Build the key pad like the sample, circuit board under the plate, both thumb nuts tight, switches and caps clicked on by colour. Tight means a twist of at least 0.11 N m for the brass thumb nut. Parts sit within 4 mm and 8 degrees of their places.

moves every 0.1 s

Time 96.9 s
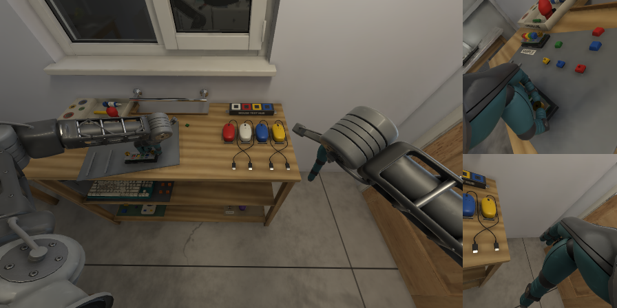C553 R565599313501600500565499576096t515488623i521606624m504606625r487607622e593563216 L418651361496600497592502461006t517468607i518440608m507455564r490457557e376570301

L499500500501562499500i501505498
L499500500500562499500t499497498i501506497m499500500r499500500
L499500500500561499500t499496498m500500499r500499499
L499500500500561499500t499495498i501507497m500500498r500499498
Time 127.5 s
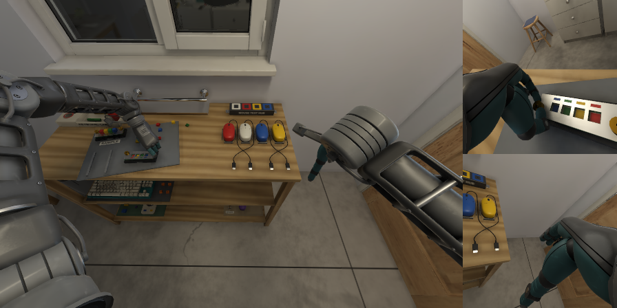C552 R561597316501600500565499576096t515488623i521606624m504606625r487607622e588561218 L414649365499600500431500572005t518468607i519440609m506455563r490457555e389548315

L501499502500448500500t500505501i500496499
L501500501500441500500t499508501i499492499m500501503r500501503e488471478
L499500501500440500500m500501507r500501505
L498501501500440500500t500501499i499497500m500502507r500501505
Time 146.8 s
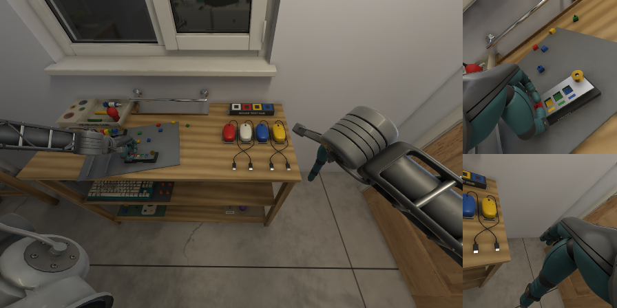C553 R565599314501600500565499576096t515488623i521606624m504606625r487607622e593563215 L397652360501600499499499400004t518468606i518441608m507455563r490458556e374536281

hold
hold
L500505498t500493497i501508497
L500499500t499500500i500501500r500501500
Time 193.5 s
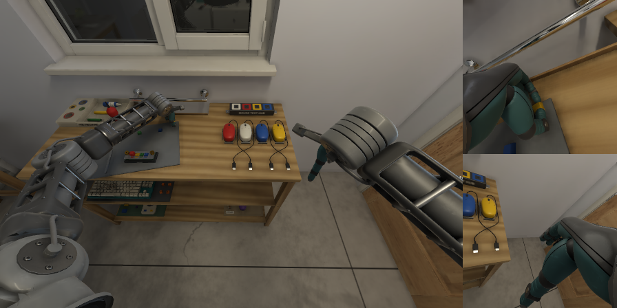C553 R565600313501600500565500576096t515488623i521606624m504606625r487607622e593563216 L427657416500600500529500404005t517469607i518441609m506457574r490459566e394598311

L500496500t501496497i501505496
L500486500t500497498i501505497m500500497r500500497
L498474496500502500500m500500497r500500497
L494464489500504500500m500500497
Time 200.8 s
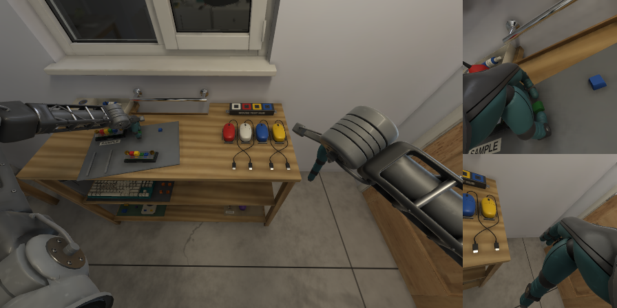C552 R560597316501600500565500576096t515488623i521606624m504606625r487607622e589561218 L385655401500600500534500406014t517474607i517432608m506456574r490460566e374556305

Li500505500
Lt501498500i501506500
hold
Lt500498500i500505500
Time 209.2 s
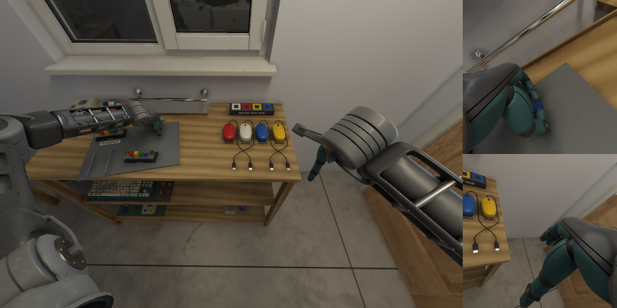C553 R565599313501600500565500576096t515488623i521606624m504606625r487607622e593563216 L414657403500600500514500401008t518470607i518437608m506456574r490460566e380570305

Lt500498500i501506500
Lt500497500i501506500
Lt500500499i500501499
Lt500497498i500503497m500500499r500500499
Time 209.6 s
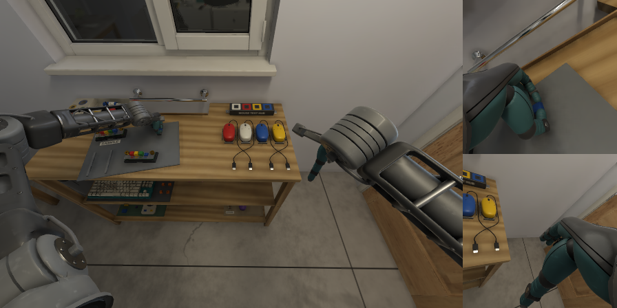C553 R565599313501600500565499576096t515488623i521606624m504606625r487607622e593563216 L414657403500600501514501401006t518469607i519441609m506456574r490460566e380570305

Lt501495497i501504496m500500497r500500497
L500495500i501505497
L500485500t500497498m500500497r500500497
L500473495500501500500m500500497r500500497
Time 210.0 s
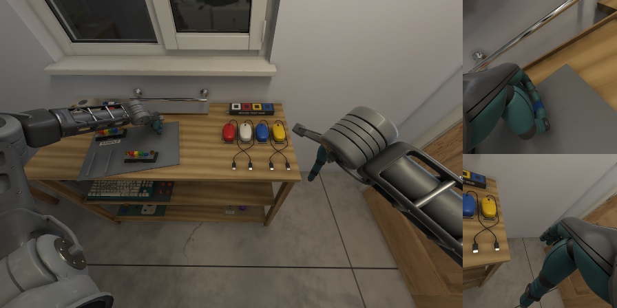C553 R565599313501600500565500576096t515488623i521606624m504606625r487607622e593563216 L414655402500600500514500401005t518468607i518440608m506456571r490460563e380567305

L499464486500503500500m500500497r500500497
L498467471500504500500
L496481455499504500500m500500497r500499497
L495496443499503500500
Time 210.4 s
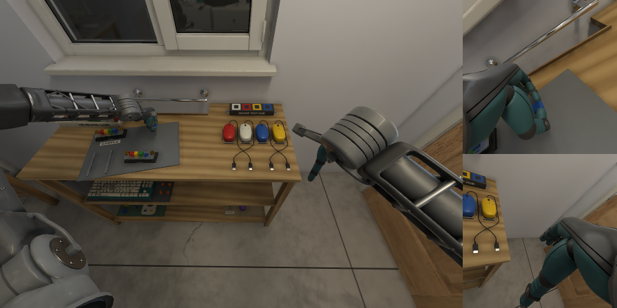C553 R565599314501600500565499576096t515488623i521606624m504606625r487607622e593563216 L414643392500600501510501400005t518468607i518440608m507456567r490460559e382545299

L496501439499504500500m500500497r500499497
L497501440499504500500
L497501443499504500500m500499498r500499498
L497504453499503500500
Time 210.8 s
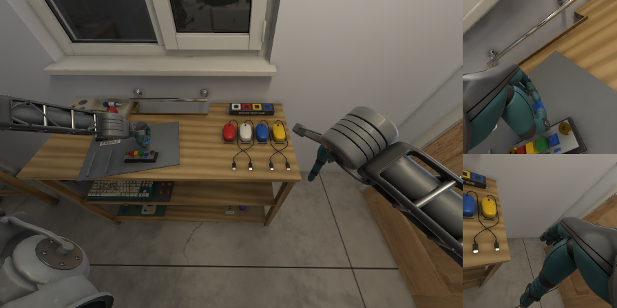C553 R565599313501600500565500576096t515488623i521606624m504606625r487607622e593563216 L412644369500600501505501400005t518468607i518440608m507456564r490458556e378534287

L498509469499503500500
L499510484
hold
hold
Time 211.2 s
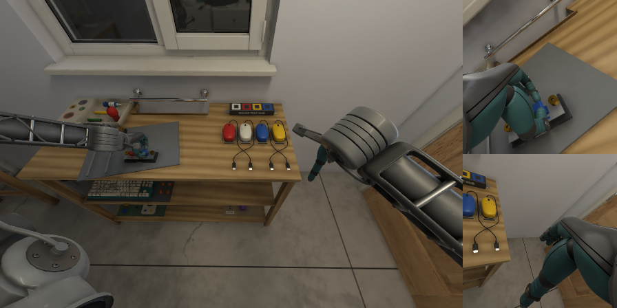C553 R565599313501600500565500576096t515488623i521606624m504606625r487607622e593563216 L411647360500600500502500400006t518468607i518440608m507455563r490458556e375534283

L500500501500500500500
hold
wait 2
L500501500500503500500
L500502500500505500500
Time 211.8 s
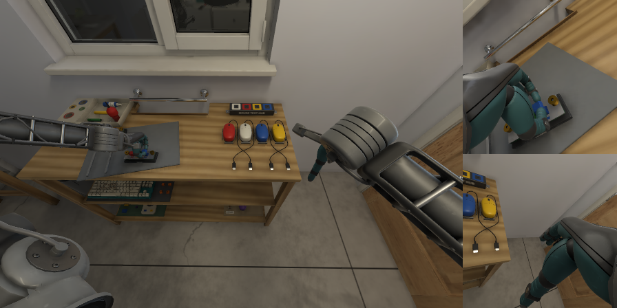C553 R565599313501600500565500576096t515488623i521606624m504606625r487607622e593563216 L411647360500600500501500400006t518468607i518440608m507455563r490458556e375534283

L500504500
L500505500
L500506500
L500506500
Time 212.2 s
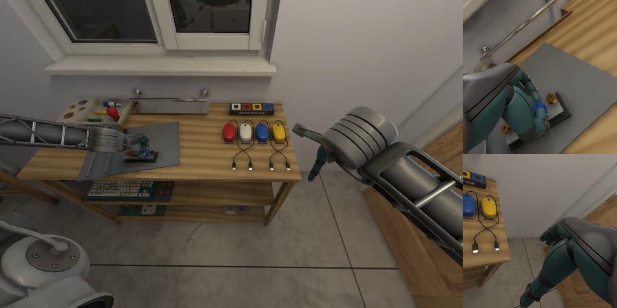C553 R565599313501600500565500576096t515488623i521606624m504606625r487607622e593563216 L411649360500600500498500400006t518468607i518440608m507455563r490458556e375536284

hold
L501502500
hold
hold
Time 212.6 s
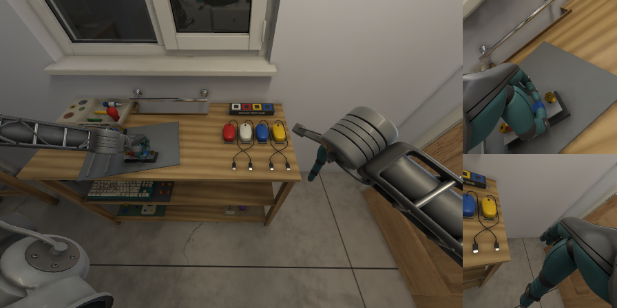C553 R565600313501600500565500576096t515488623i521606624m504606625r487607622e593563216 L411650360500600500498500400006t518468607i518440608m507455563r490458556e374537284

hold
L500502499t499494496i502508496r500499501
L500505498t499491495i502511494
L500507497r500499500
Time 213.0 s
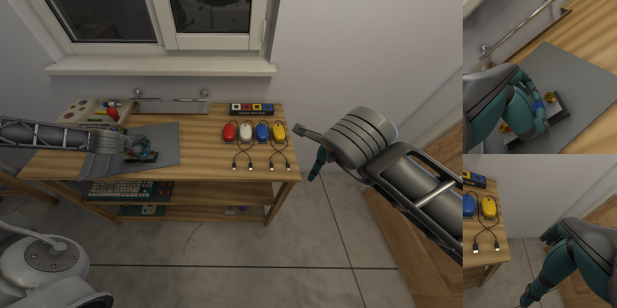C553 R565600313501600500565500576096t515488623i521606624m504606625r487607622e593563216 L411650360500600500498500400005t518468607i519440608m507455563r490457556e374537284

L500509496500501500500
hold
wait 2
L500504498t500496498i501506498
L500500500t500500501i500501500
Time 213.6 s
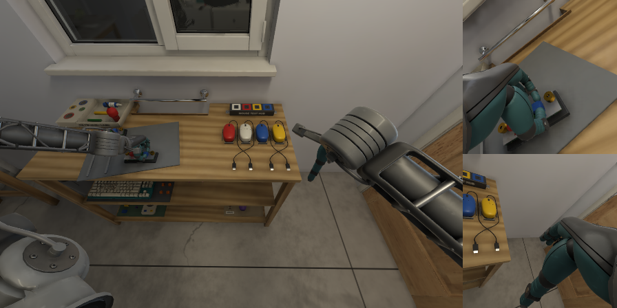C553 R565600314501600500565499576096t515488623i521606624m504606625r487607622e593563215 L411650360500600501497501400006t517468606i518440608m507455563r490457556e374538283

L500492500t500503500i500498500
L500483500t500505501i500496500
L498469500500499500500t499510500i499489500m500501503r500501502
L496459499t497512501i498485500m500501506r500502506
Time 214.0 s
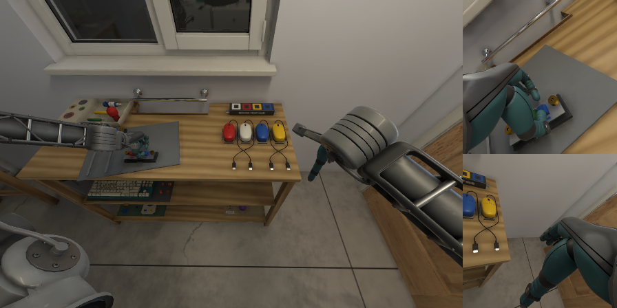C553 R565599313501600500565500576096t515488623i521606624m504606625r487607622e593563216 L411646360500600500497500400011t517472607i518436608m507455563r490457556e376531282

L488454494500499500500t498509500m500501507r500503507
L481457490t499505500m500500506r500502506e535450476
L479467490500499500500m500500504r500501504
L483479491t501501500m500500503
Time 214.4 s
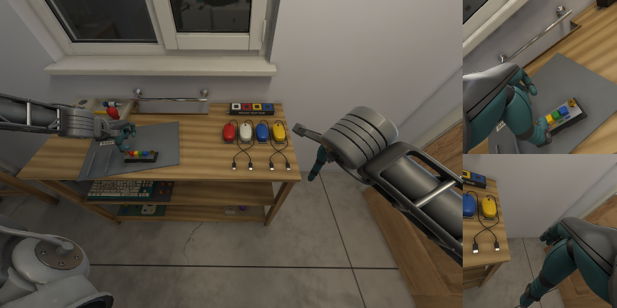C553 R565599313501600500565500576096t515488623i521606624m504606625r487607622e593563216 L405627357500600500498500400028t515483607i516423608m507457572r490460564e388514273

L486486493e504491484
L486488493e487502477
L486487493r500500501e476510472
L486487493500499500500e473514470
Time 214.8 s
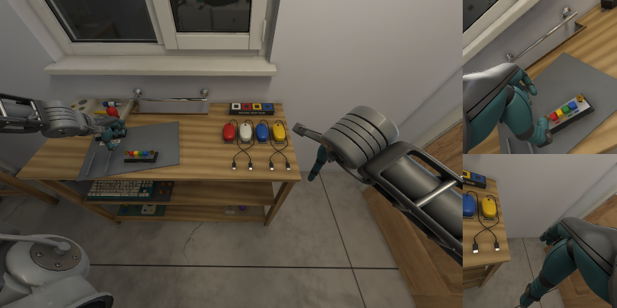C552 R560597316501600500565500576096t515488623i521606624m504606625r487607622e589561218 L395620357500600500499500400029t516483607i516423608m506457574r490460566e381511268

L489490494e476515474
L494495496e486510485
hold
hold
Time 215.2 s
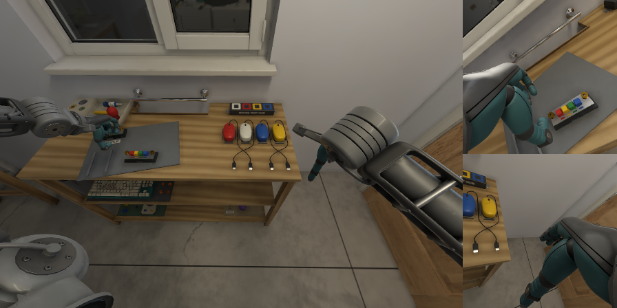C553 R565599313501600500565500576096t515488623i521606624m504606625r487607622e593563216 L396619352500600500500500400029t516483607i516423608m506457574r490460566e379517257

hold
hold
hold
L500500500
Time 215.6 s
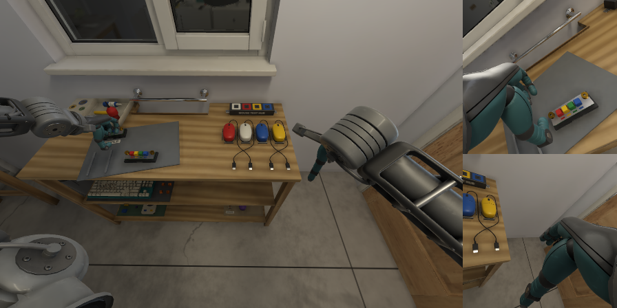C553 R565599313501600500565500576096t515488623i521606624m504606625r487607622e593563216 L396619352500600500500500400029t516483607i516423608m506457574r490460566e379517258

hold
hold
hold
hold
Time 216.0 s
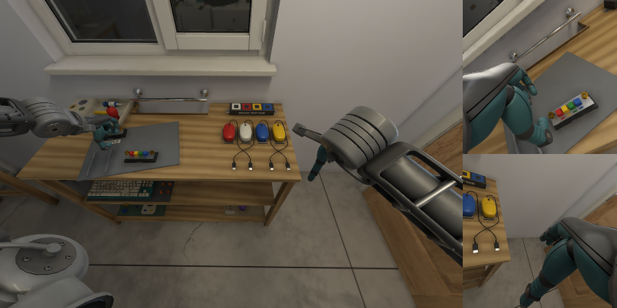C553 R565599313501600500565500576096t515488623i521606624m504606625r487607622e593563216 L396619352500600500500500400029t516483607i516423608m506457574r490460566e379517258

done
